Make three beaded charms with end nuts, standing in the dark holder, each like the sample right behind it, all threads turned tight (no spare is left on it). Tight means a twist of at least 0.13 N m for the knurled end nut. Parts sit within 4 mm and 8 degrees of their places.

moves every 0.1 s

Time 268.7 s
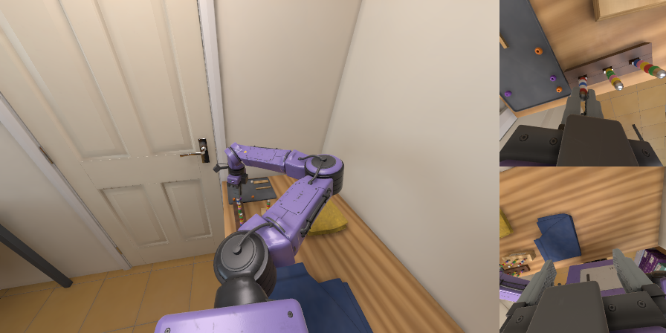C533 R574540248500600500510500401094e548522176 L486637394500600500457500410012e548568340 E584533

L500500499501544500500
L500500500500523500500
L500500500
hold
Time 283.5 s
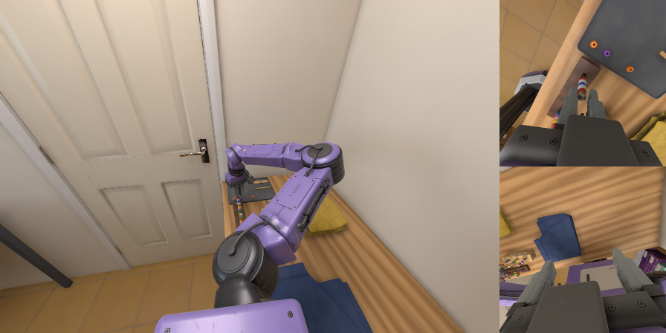C533 R574540248500600500510500401094e548522176 L486637394500600500579500561019e545559340 E584533

L500500500500431500500
L500500499500432500500e498497500
L500500500500432500500
L500499500500431500500e499499500
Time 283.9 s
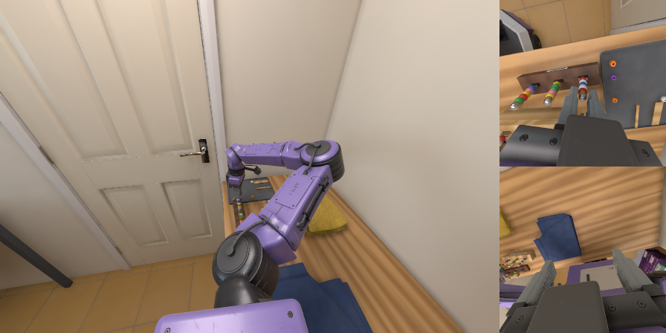C533 R574540248500600500510500401094e548522176 L486637394500600500508500600019e544557339 E584533

L500499500501431500500
L499500500500431500500e499498500
L500500500500432500500
L500500500500432500500e499498500
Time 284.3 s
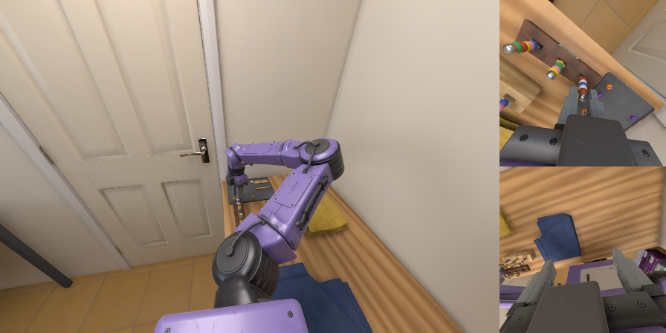C533 R574540248500600500510500401094e548522176 L486637394500600500432500573019e544556340 E584533

L500500500500431500500
L500500499500431500500e500499499
L500500499500435500496
L500499499500454500500
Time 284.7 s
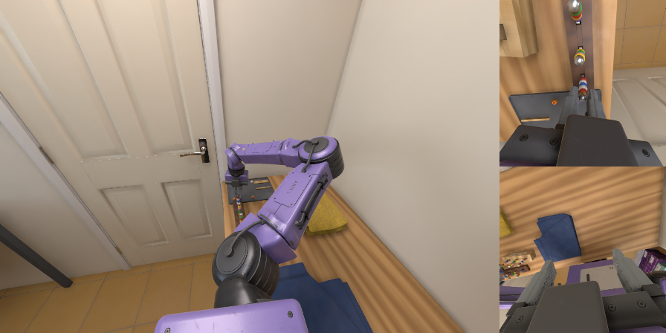C533 R574540248500600500510500401094e548522176 L486637394500600500400500509017e543555339 E584533

L500499500500479500492
L500500500500514500500e502502500
L500500500500542500500
L500500500500560500500e503504500
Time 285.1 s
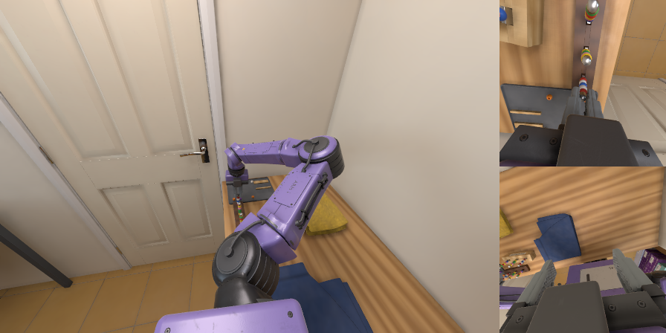C533 R574540248500600500510500401094e548522176 L486637394500600500400500500012e543555339 E584533

L500500500500567500500
L500500500501568500500e502504500
L500500500501568500500
L500500500500568500500e502504500
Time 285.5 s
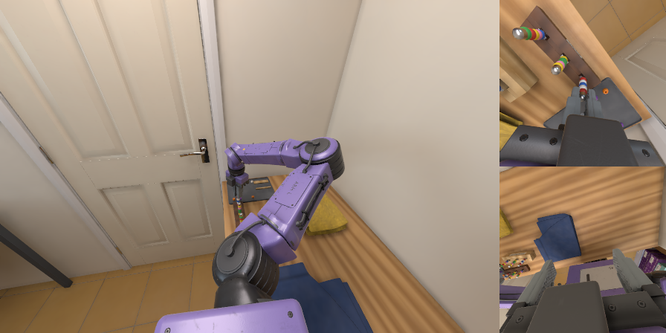C533 R574540248500600500510500401094e548522176 L486637394500600500431500573012e544555339 E584533

L500500500500568500500
L500500500500568500500e502505501
L500500500500568500500
L500500500500568500500e502505501
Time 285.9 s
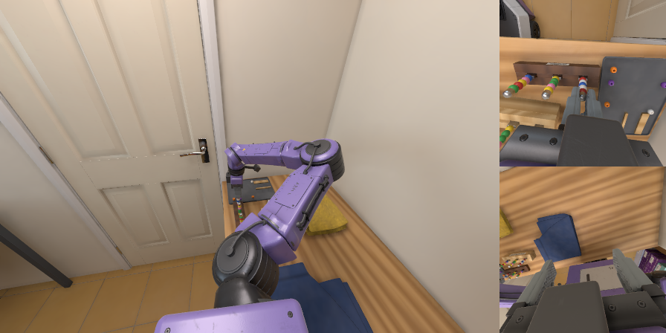C533 R574540248500600500510500401094e548522176 L486637394500600500507500600012e544557339 E584533

L500500500500568500500
L500500500500568500500e503505500
L500500500500568500500
L500500500500568500500e503507501
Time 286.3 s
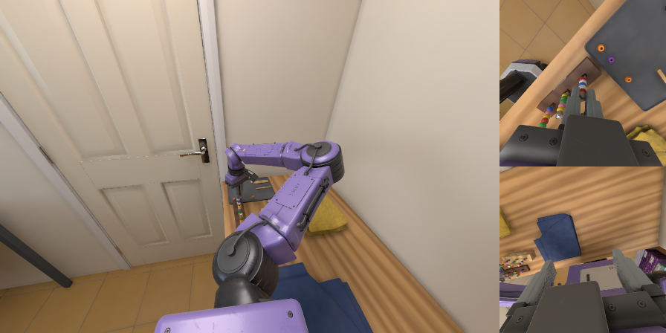C533 R574540248500600500510500401094e548522176 L486637394500600500578500562012e545558340 E584533

L500500500500568500500
L500500499500568500500e504508500
L500500499500568500500
L500500500500568500500e503508500
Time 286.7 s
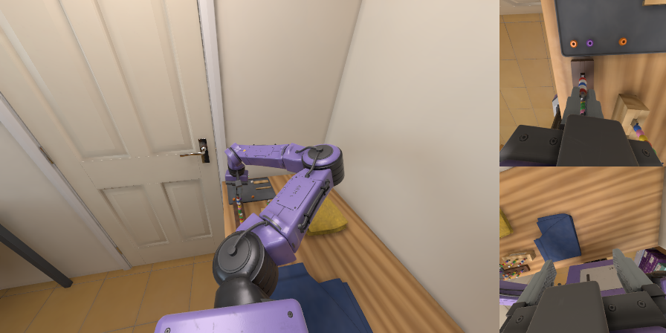C533 R574540248500600500510500401094e548522176 L486637394500600500599500485012e546560340 E584533

L500500500500568500500
L500500500500568500500e503509501
L500500500500568500500
L500500500500568500500e503509501
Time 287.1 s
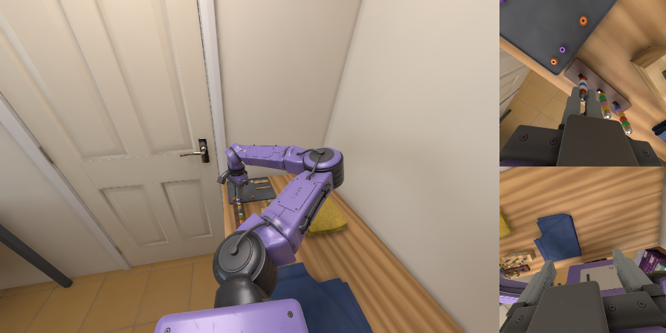C533 R574540248500600500510500401094e548522176 L486637394500600500556500417012e547563340 E584533

L500500499500568500500
L500500499500568500500e504511500
L500500499500568500500
L500500500500568500500e503512501
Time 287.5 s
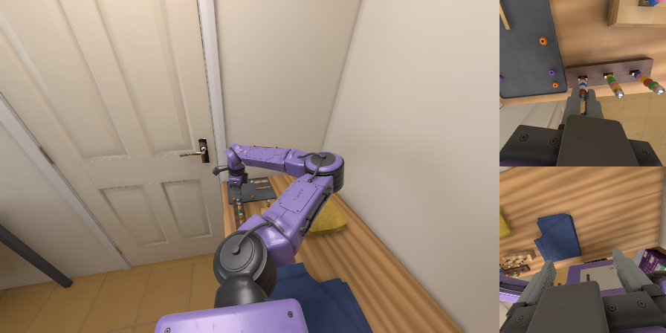C533 R574540248500600500510500401094e548522176 L486637394500600500477500403012e548566340 E584533

L500500500500565500500
L500500500500545500500
L500500500500523500500
hold
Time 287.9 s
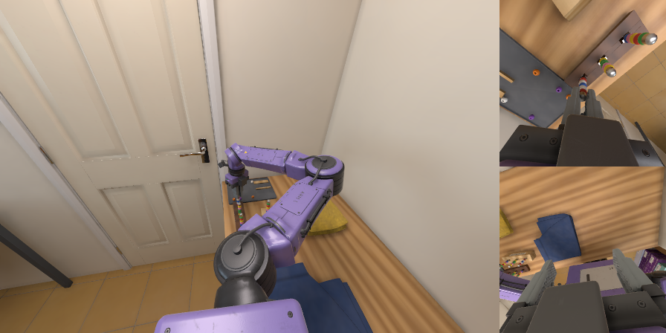C533 R574540248500600500510500401094e548522176 L486637394500600500426500432012e549568340 E584533

hold
hold
L500500500500481500510e500500500
L500500500500461500507
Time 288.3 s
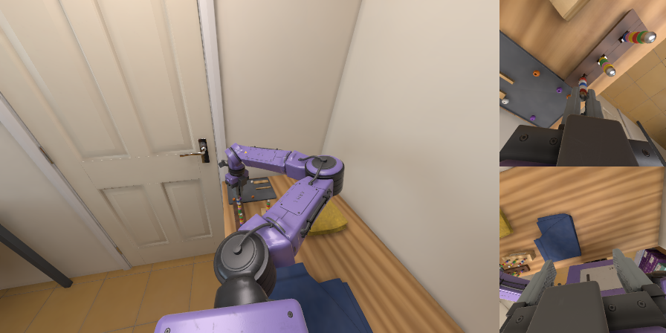C533 R574540248500600500510500401094e548522176 L486637394500600500429500430022e549568340 E584533

L500500500500444500500e497491500
L500499500500437500500e497491500
L500499499500433500500
L500499499500432500500e497492500
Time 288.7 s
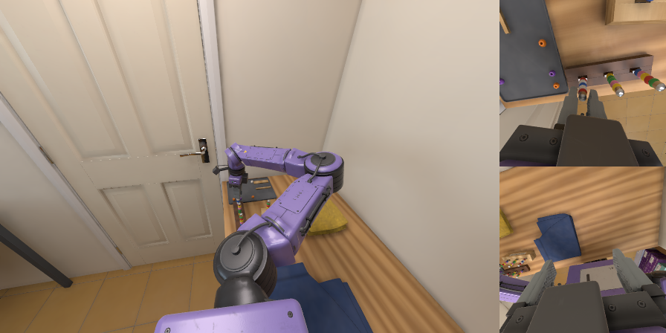C533 R574540248500600500510500401094e548522176 L486637394500600500493500400019e548565340 E584533

L500500499500431500500
L500500500500431500500e497493500
L500500500500431500500
L500500500500431500500e497494500
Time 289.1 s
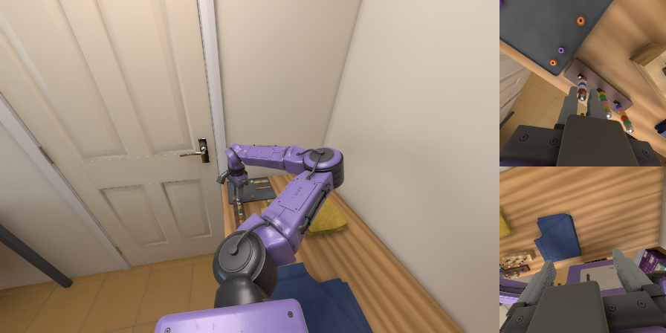C533 R574540248500600500510500401094e548522176 L486637394500600500569500428019e547562340 E584533

L500500500500432500500
L500500500500432500500e498495500
L500500500500431500500
L500500500500431500500e498495500
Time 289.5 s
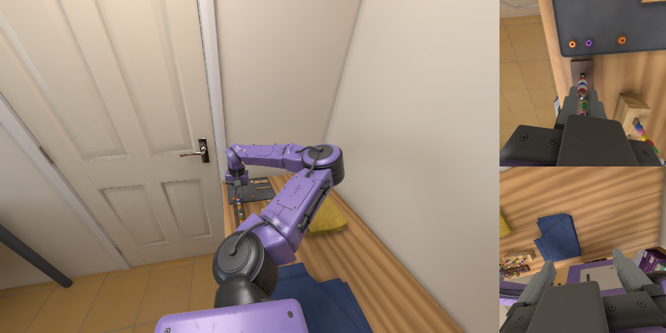C533 R574540248500600500510500401094e548522176 L486637394500600500600500503019e546560340 E584533

L500500500500431500500
L500499500500432500500e498497500
L500499499500432499500
L500499500500431500500e498497500
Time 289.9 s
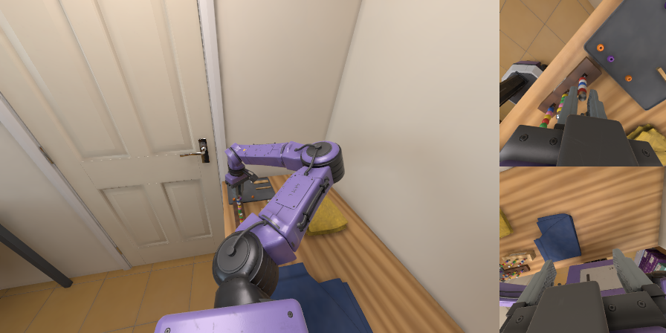C533 R574540248500600500510500401094e548522176 L486637394500600500565500576019e545558340 E584533

L500500500500431500500
L500500500500431500500e499498500
L500500500500431500500
L500500499500431500500e499498500
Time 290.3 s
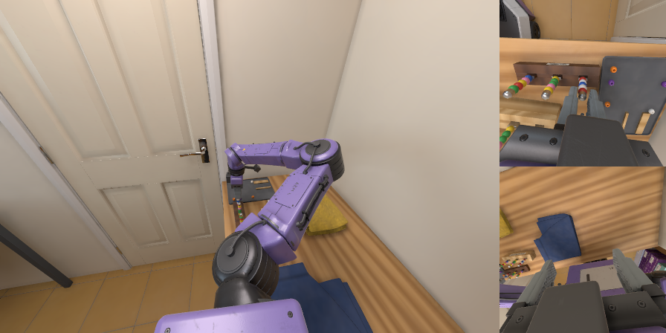C533 R574540248500600500510500401094e548522176 L486637394500600500487500599019e544556339 E584533

L500500500500432500500
L500500499500432500500e499499500
L500500500500432500500
L500499500500431500500e499499500
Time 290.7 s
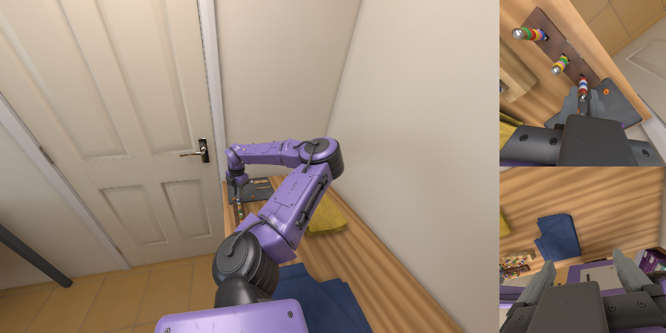C533 R574540248500600500510500401094e548522176 L486637394500600500418500558019e543555339 E584533

L500499500500431500500
L500500500500435500495e500499500
L500500500500453500500
L500500500500479500493
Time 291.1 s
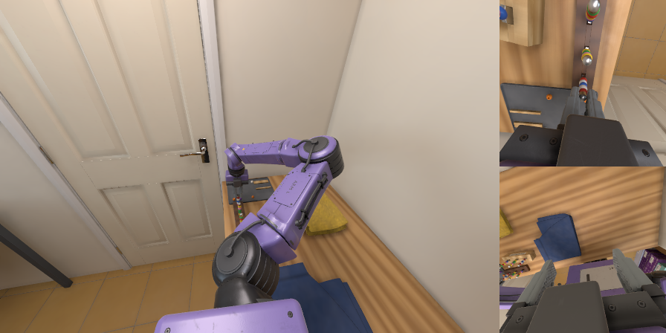C533 R574540248500600500510500401094e548522176 L486637394500600500401500485014e543554339 E584533

L500500500500514500500
L500500499500543500500e502502499
L500500499500561500500
L500500499500567500500e503505500
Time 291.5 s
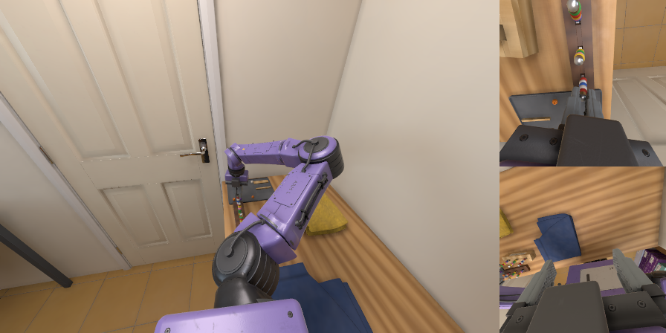C533 R574540248500600500510500401094e548522176 L486637394500600500402500520012e543555339 E584533

L500500500500568500500
L500500500500568500500e502504500
L500500500500568500500
L500500500500568500500e502504500
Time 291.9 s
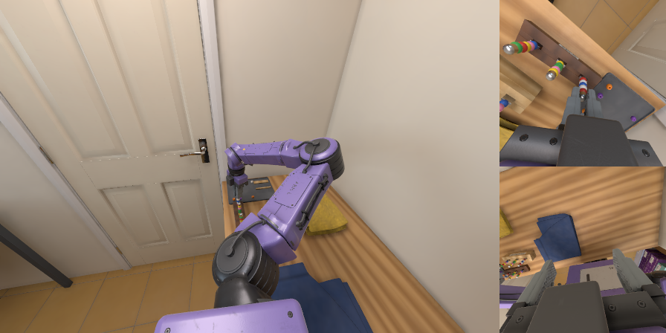C533 R574540248500600500510500401094e548522176 L486637394500600500448500585012e544556339 E584533

L500500500500568500500
L500500500500568499500e502505501
L500500500500568499500
L500500500500568500500e502505501
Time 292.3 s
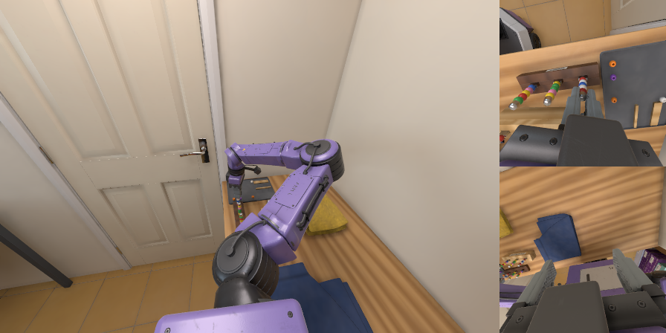C533 R574540248500600500510500401094e548522176 L486637394500600500527500596012e544557340 E584533

L500500500500568500500e503505500
L500500500500568500500
L500500499500568500500e503505500
L500500500500568500500
